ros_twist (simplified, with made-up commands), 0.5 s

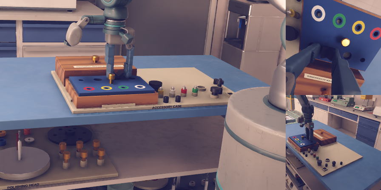R 375 477 68, 0 0 -100, -39 92 0, 39. Base. Camera -906 343 455, 94 2 -33, 5 -100 8

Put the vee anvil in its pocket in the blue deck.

twist: {linear: {x: -0.003, y: 0.004, z: 0.058}, angular: {x: 0.00, y: 0.00, z: 0.00}}
gripper: {position: 0.039}
cmd_vel: {linear: {x: 0.000, y: 0.000}, angular: {z: 0.000}}
